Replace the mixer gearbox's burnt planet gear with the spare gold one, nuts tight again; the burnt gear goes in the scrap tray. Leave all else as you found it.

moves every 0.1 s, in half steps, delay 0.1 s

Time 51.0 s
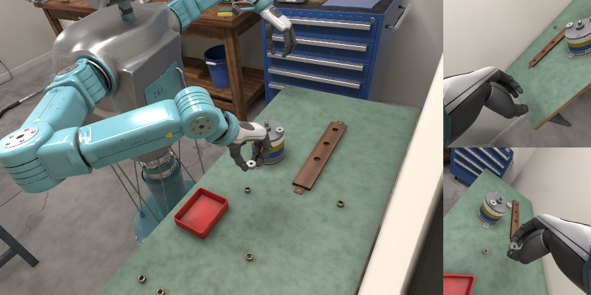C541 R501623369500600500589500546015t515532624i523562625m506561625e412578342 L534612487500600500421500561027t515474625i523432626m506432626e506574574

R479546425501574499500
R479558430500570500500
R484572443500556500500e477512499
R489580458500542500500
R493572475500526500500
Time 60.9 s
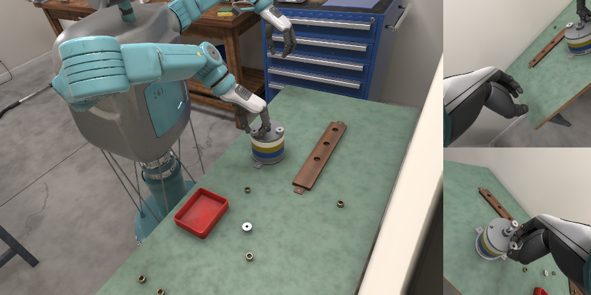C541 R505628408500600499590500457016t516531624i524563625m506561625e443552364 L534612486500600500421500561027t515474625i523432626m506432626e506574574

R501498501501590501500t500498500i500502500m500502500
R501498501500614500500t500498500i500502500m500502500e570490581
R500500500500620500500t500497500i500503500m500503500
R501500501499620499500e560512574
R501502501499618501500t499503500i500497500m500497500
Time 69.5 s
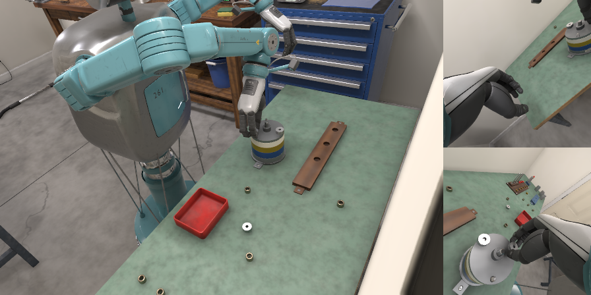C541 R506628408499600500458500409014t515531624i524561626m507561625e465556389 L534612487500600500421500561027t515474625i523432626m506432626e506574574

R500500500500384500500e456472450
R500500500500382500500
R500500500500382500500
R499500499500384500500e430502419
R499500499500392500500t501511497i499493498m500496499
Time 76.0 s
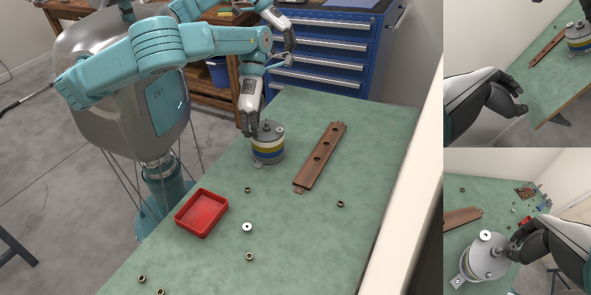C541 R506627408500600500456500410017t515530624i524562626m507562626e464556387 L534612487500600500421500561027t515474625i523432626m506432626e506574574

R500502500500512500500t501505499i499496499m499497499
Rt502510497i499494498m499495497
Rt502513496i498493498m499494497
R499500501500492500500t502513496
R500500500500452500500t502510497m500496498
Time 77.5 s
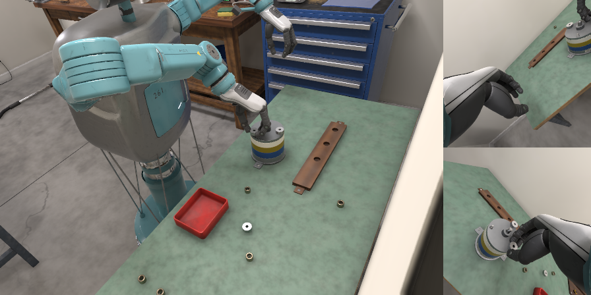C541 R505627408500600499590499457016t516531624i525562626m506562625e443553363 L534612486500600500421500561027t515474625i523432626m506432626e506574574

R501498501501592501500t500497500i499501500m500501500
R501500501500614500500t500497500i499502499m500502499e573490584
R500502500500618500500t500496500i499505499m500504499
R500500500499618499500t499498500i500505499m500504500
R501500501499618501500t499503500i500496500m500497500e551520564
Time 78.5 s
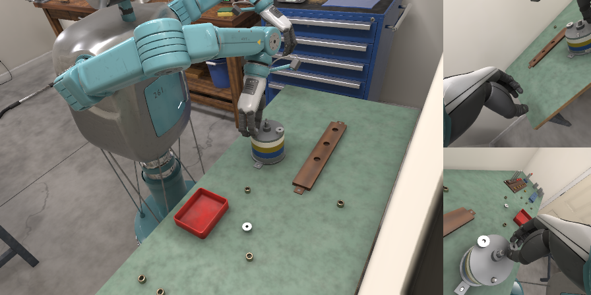C541 R506627408499600500446500416017t515530624i524561626m506562625e466558389 L534612487500600500421500561027t515474625i523432626m506432626e506574574

R500502500t502510497i499497498m500496498
Rt501511497i499496498
Ri499495499
Rt501510497m500495498
R500500497i499494499
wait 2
R499500499t502512497
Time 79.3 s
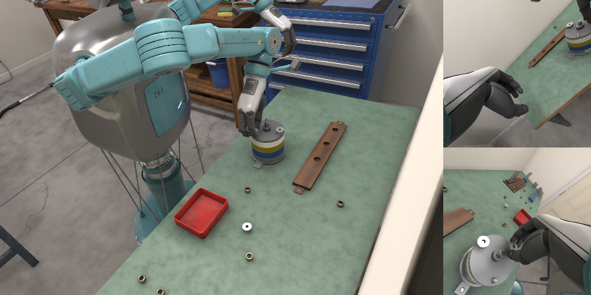C541 R506628408500600500446500416015t515531624i524561625m507561625e466558389 L534612487500600500421500561027t515474625i523432626m506432626e506574574

Rm499495498
Rt502513496
R499500499500476500500
R499502499500430500500e481476483
R499500499500396500500
R499500499500382500500
R499500499500382500500e450474442
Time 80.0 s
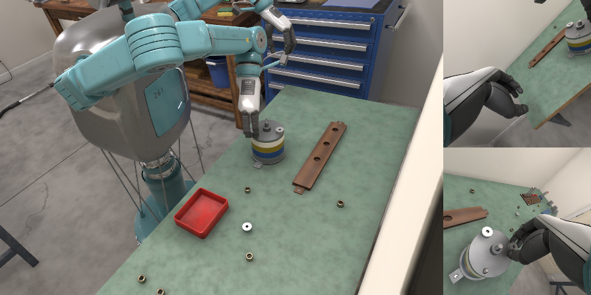C541 R506628408500600500486500401015t516531624i524561625m506560624e462554385 L534612487500600500421500561027t515474625i523432626m506432626e506574574

R499500499500382500500
R499500499500380500500
R499500499500380500500e424510414
R499500499500406500500t500506498i499497499m500498499
R499498499500452500500t499500500i500499500m500499500
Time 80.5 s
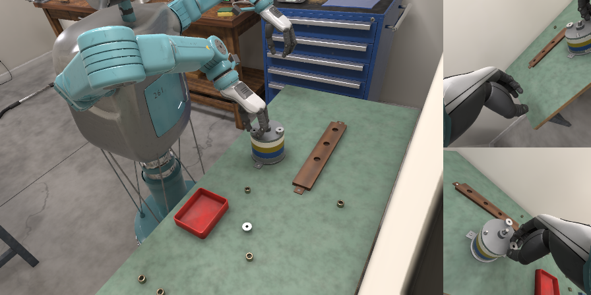C541 R506628408500600500580500440015t516531624i524562625m506560624e447552367 L534612487500600500421500561027t515474625i523432626m506432626e506574574

R500498500500512500500t499499500i500501500m500501500e505494507
R500498500500568500500t499498500m500502500
R501500501500604500500t500498500i500502500m500503500e567486573
R501500501500616500500t500497500i500502500m500503500
R501500501500618500500i500502500e563504577
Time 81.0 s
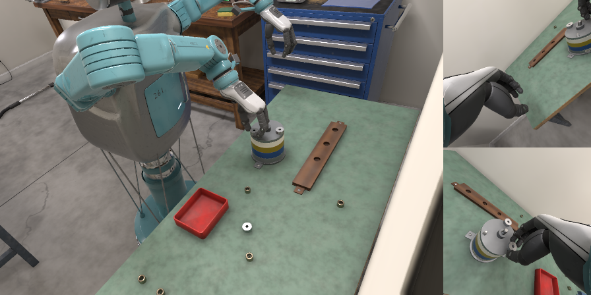C541 R505627407500600500565500424020t516529624i524564626m506563625e450551371 L534612487500600500421500561027t515474625i523432626m506432626e507574574

R501500501500618500500
R501500501500618500500t499505501i500493500m501497501
R499504501500616500500i500493500
R500504500499590501500t499505500i499493499m500496500e524524530
R500502500499546501500t500500499i499498499m500494500
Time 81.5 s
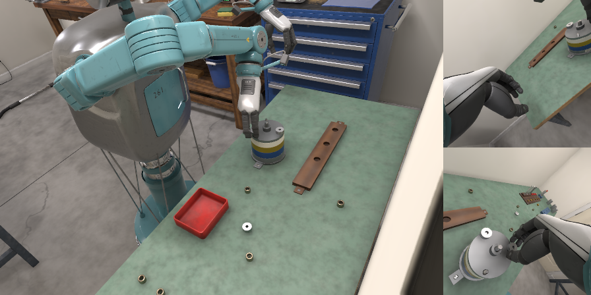C541 R506627408500600501464501407018t515529625i525561626m507562625e464556387 L534612487500600500421500561027t515474625i523432626m506432626e506574574

Rt501504499i499497499m500499500
Rt502510498i499495499m500498499
Rt502515496i499493498m499496497
Rt502513497
hold
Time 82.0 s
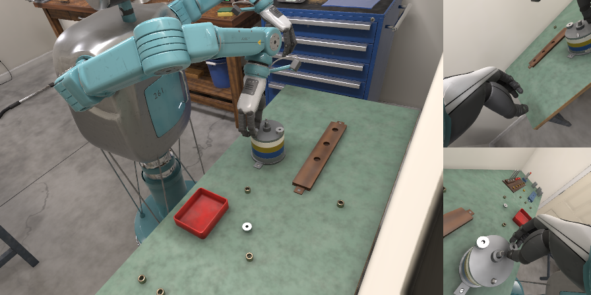C541 R506628408499600500446500416015t514531625i524560626m506560625e466558389 L534612487500600500421500561027t515474625i523432626m506432626e507574574

R499500499500474500500
R499500499500428500500m500497499
R500500500501396499500
R499500499501384499500e459468456
R499500499500382500500t500513496i498492497m500496498
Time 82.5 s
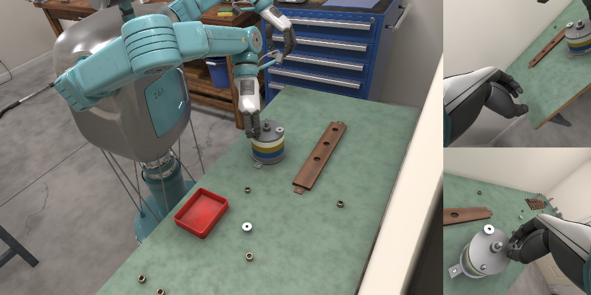C541 R506628408500600500497500400015t515531625i525560626m506560625e462555385 L534612487500600500421500561027t515474625i523432626m506432626e507574574

R499500499500384500500t500515496i498491497m500495498
R499500499500384500500e433496422
R499500499500382500500
R499498499500408500500t500507498i499495499m500497499
R499498499501454499500t500499500i500499500m500499500
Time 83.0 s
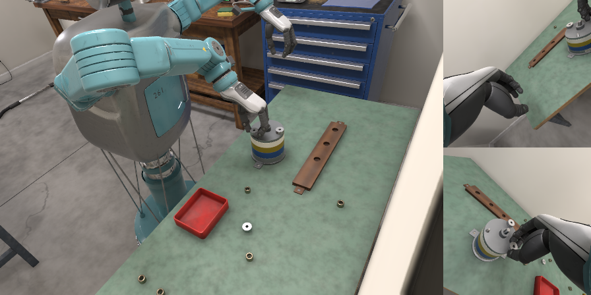C541 R506627408500600499585500448014t515532625i525561626m506560625e447552367 L534612487500600500421500561027t515474625i523432626m506432626e506574574

R499498499500514500500i500500499m500501500e506494508
R500498500501570501500t500498500i500501499m500501499
R501498501501606501500t500498499i499501499m500502499e568484577
R501500501500618500500t500497500i499502500m500503500
R500500500499620499500t500496500i499506500m500505500e563504577
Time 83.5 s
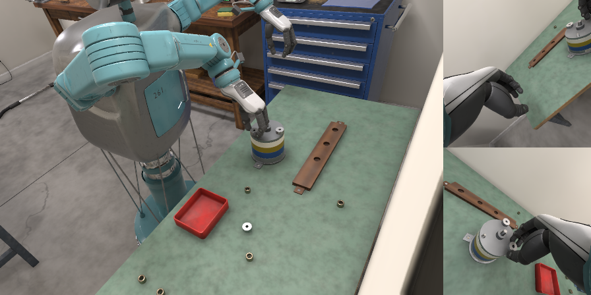C541 R505627408500600500557501418019t515529624i525563626m506563625e450551371 L534612487500600500421500561027t515474625i523432626m506432626e506574574

R500500500500618500500t500497500i500504500
R501500499499618501500t500506500i500494500m500496500
R503504500499616501500i500494500m500496501e541532547
R501504501500590500500i499493500m500496501
R500502500499546499500t501500500i500493500m500495500
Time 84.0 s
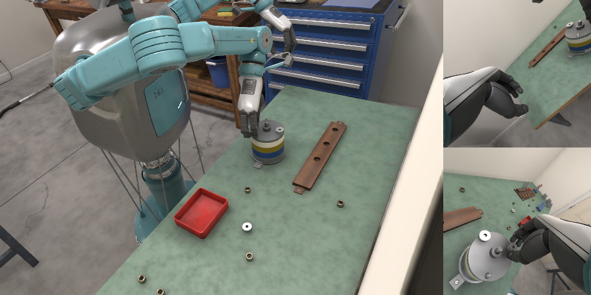C541 R506627408499600500456500410018t514530625i524562626m506563626e464556387 L534612487500600500421500561027t515474625i523432626m506432626e506574574

Ri500498499m500494499
Rt501502499i499497499m500499499
Rt502510498i499496499m500499499
Rt502515496i499493498m500497498
Rt502513497
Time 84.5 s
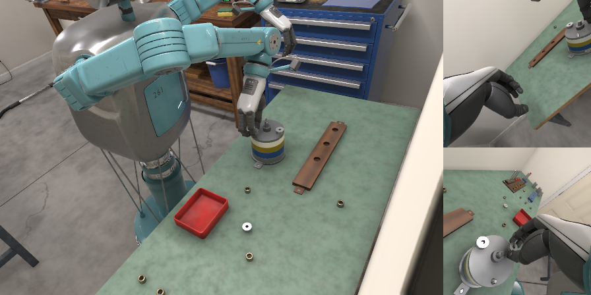C541 R506627408500600500446500416016t514530625i524560626m506560625e466558389 L534612487500600500421500561027t515474625i523432626m506432626e506574574

R500500500500474500500m500496498
R500500500500430500500
R499500499500396500500e467468465
R499500499500384500500
R499500499501382501500t501514496i498492497m500496498
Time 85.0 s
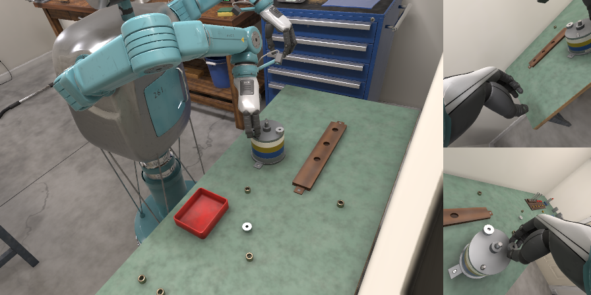C541 R506627408500600500497500400015t515530625i525560626m506560625e462554385 L534612487500600500421500561027t515474625i523432626m506432626e506574574

R499500499501384501500t501515495m500495498e442486430
R499500499500384500500i498491497
R499500499500382500500e424508417
R499498499500408500500t500507498i499495499m500497499
R499496499500454500500t500499500i500499500m500499500
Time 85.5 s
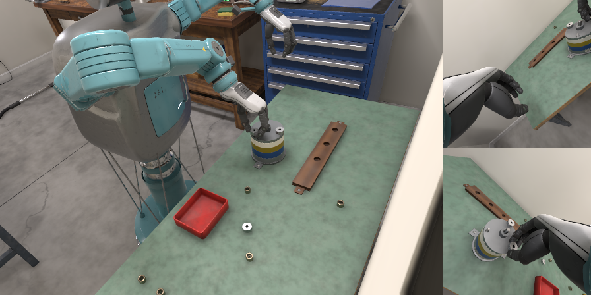C541 R506627408500600499585500448014t515531624i525561626m507560625e447552367 L534612487500600500421500561027t515474625i523432626m506432626e506574574

R500496500501514501500i499500500m500501500
R500498500501572501500t500498500i499501499m500501499e545484548
R500500500500606500500t500498500i499501499m500502499
R501500501500618500500t500497500i500502499m500502499e572494585
R501500501500618500500t500496500i500506499m500505500
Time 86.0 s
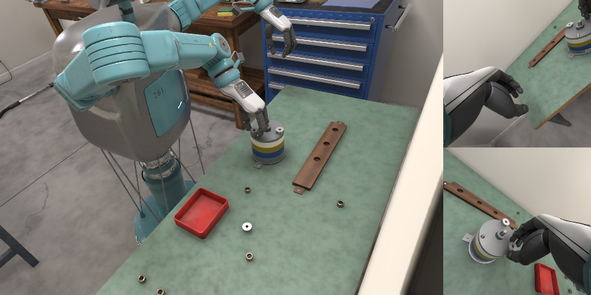C541 R505627408500600500556500417019t515529624i525563626m507563625e450551371 L534612487500600500421500561027t515474625i523432626m506432626e506574574

R500500500500618500500t500498500i499505500
R500502500500618500500t500506500i499495500m500497501e549528557
R501504501499616501500t500506500i499496500m500496500
R501502501497590500500t500506500i500494500m500495500
R501500499499546499500t501499500i500495500m500495500
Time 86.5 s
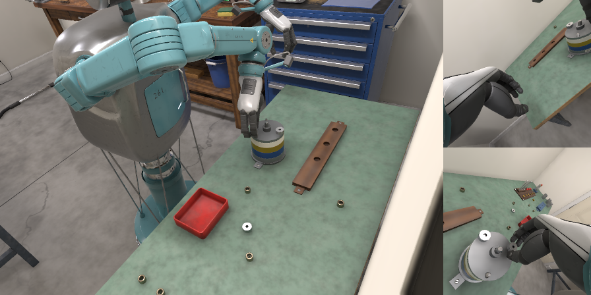C541 R506627408499600500456500410018t514530625i524563625m507563625e464556387 L534612487500600500421500561027t515474625i523432626m506432626e507574574

R500500497t501501500i500499500m499500500
Rt502507498i499499499m500499499
Rt502514496i499498498m500497498
Rt502514496i499496498m500496498
Rt502511497i499497499
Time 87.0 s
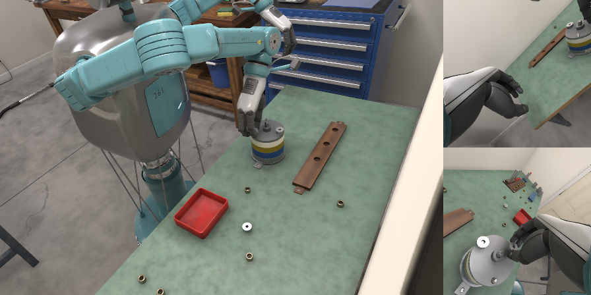C541 R506627408500600500446500416016t514531624i524562625m507561625e466558389 L534612487500600500421500561027t515474625i523432626m506432626e506574574

R499500499500474500500t502512497i499496499
R499500499500430500500t502513496i499495499m500495498e479474481
R500500497500396500500
R500500497500384500500
R500500497500382500500e448476438
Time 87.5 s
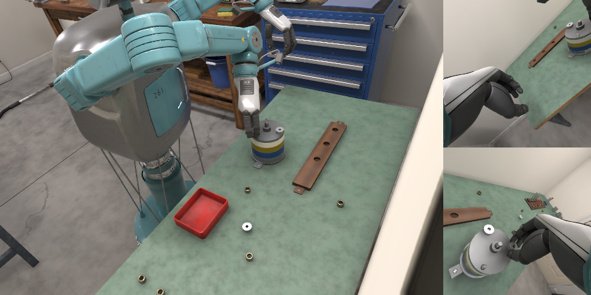C541 R506627408500600500496500400015t515531624i524562625m507561624e462554385 L534612487500600500421500561027t515474625i523432626m506432626e506574574

R500500497500380500500
R499500499500380500500e430494419
R499500499500382500500
R499498499500408500500t500506498i500497499m500498499
R499496499500452500500t500499500i500499500m500499500
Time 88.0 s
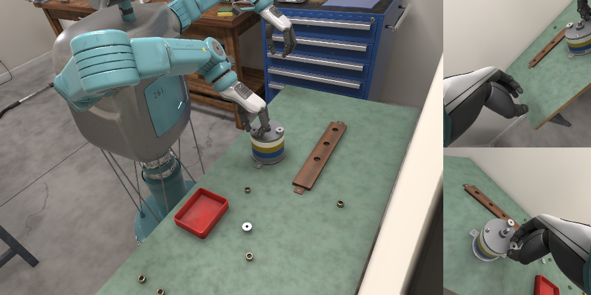C541 R505627408500600500585500447015t516532624i524562625m507561624e447552367 L534612487500600500421500561027t515474625i523432626m506432626e506574574

R500496500500510500500i499500500m500501500e503490508
R501498501500568500500t499498500i499501500m500501500e547482552
R501500501500606500500t499498500i500502500m500502500
R501500501500618500500t500497500i500502500m500503500e570498578
R500500500500618500500i500502500
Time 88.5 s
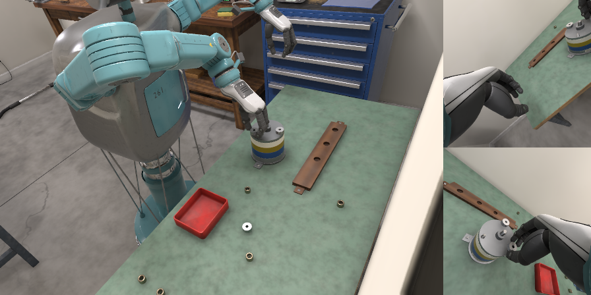C541 R506627408500600500556500417020t516528624i524565626m507563625e450551371 L534612487500600500421500561027t515474625i523432626m506432626e506574574

R499500501500618500500e555516568
R501502501500616500500t500505501i500494500m500496501
R501502501499616501500t499505501
R500504500499592501500t499506500i500494500m500495500
R500502500500546500500t500501499i500498499m500494499
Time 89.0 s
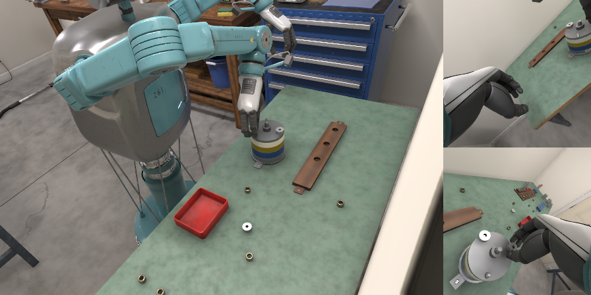C541 R506627408499600500456500410017t514529625i524562626m507562626e464556387 L534612487500600500421500561027t515474625i523432626m506432626e506574574

Rt502507498i500496499m499497499
Rt503513497i499494498m499496498
Rt503517495i499493498m499495497
hold
Ri498492497
R500500497500474500500t502515496m500494498e494488498
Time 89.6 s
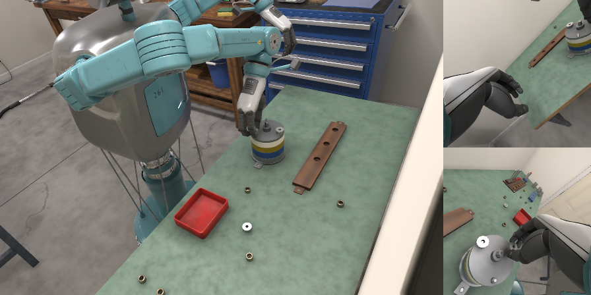C541 R506627408500600500446500416014t515531624i525560626m506560625e466558388 L534612487500600500421500561027t515474625i523432626m506432626e506574574

R500500497500430500500
R499500499499396499500
R499500499500384500500e458468454
R500500500500384500500
R500500500500384500500
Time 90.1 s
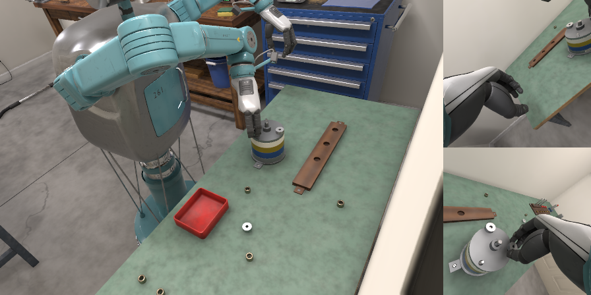C541 R506627408500600500508500400014t515531625i524561625m506559625e460553382 L534612487500600500421500561027t515474625i523432626m506432626e506574574

R499500499500382500500e433496422
R499500499500382500500
R499500499500408500500t500507498i499496499m500498499
R499498499500454500500t500499500i500499500m500499500
R500498500501514501500i500500499m500501500e508492512
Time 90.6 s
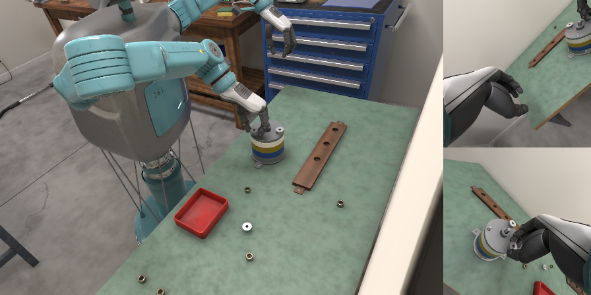C541 R505627408500600499589499454015t516532625i524562626m506560625e443553363 L534612487500600500421500561027t515474625i523432626m506432626e506574574

R500498500501572501500t499498500i500500499m500501500
R501498501500608500500t499498500i500501500m500502500e571484579
R501500501500618500500t500497500i499502500m500502499
R501500501500618500500t500496500i499505500m500506499
R500500500499618501500t500497500i500503500e555516568
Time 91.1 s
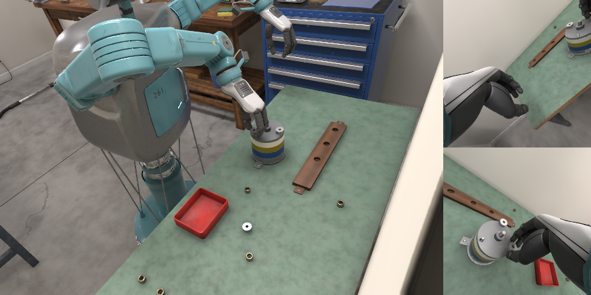C541 R506627408500600500547500412020t515528625i524564626m506562626e454551375 L534612487500600500421500561027t515474625i523432626m506432626e506574574

R500502500499618501500t500507500i500495500m500496501
R501504501499618501500i500494500m500496501
R500502500500592500500i500494500m500495500
R501502499499546499500t500501499i500496499m500494499
Ri500499499m500494499
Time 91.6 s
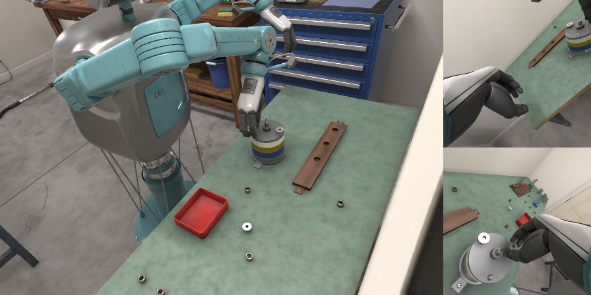C541 R506627408500600500450500413017t514530625i524562626m506562626e465558388 L534612487500600500421500561027t515474625i523432626m506432626e506574574

Rt502507498i500497499m500499499
R500500500t502513497i499496499m500499498
Rt503515497i499495499m500497498
R500500500500492500500
R500500497500452500500i499494498m500495498e487480491
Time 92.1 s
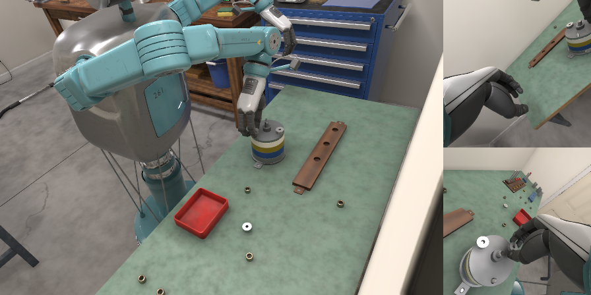C541 R506627408500600500446500416015t514531625i524561625m506561625e466558388 L534612487500600500421500561027t515474625i523432626m506432626e506574574

R500500497500410500500t502515496i499493498m500494498
R499500499500388500500t502516495i498492497
R500500497500382500500i498492498e453472445
R500500497500382500500
R499500499500382500500
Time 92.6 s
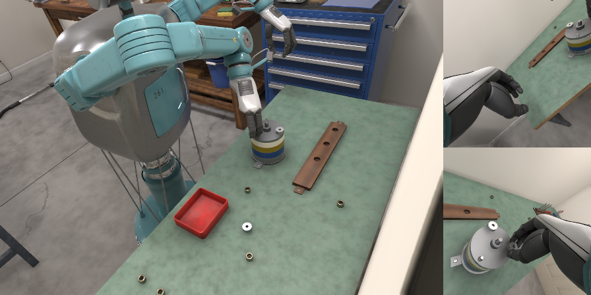C541 R506627408500600500518500402014t515531625i524561625m506560625e458552381 L534612487500600500421500561027t515474625i523432626m506432626e506574574

R499500499500382500500e429504418
R499500499500390500500t501512497i499494498m500496498
R499498499500430500500t500504499i500498499m500499499
R499498499500480500500t500499500i499500500m500501500
R500498500501542501500t499498500i499500500e527486532
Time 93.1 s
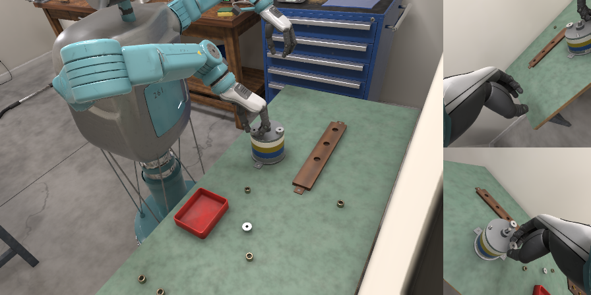C541 R505627408500600500590499456015t516532625i524563626m507561625e443554362 L534612486500600500421500561027t515474625i523432626m506432626e506574574

R501498501501592501500t499498500i500501500m500501500
R501498501500614500500t500497500i500501500m500502500e573488584
R501500501500618500500t500495500i500505500m500505500
R500500500500618500500i500504500
R500502500499618501500t500506500i500493499m500496500e552520565
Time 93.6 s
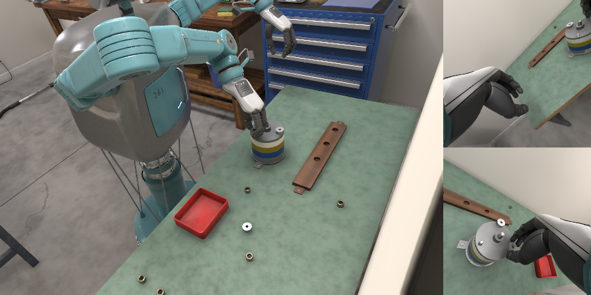C541 R506627408500600501537500407023t515527625i524565626m507564626e455551377 L534612487500600500421500561027t515474625i523432626m506432626e506574574

R501502501499616501500
R501502501497608500500t500508499i500492499m500494499e532522545
R500504500500570500500t501501499i500498499m500494499
R500502500500526500500t502508498i499496499m500498499
Rt503513496i498494498m499496498
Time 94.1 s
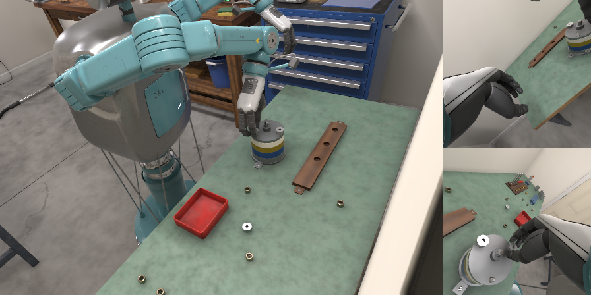C541 R506627408500600500447500415016t513530625i525560626m507561626e465557389 L534612487500600500421500561027t515474625i523432626m506432626e507574574

Rt503516496m499496498
Rt503512497
R500502497500474500500
R500502497500430500500e479474481
R499500499500396500500t502512497
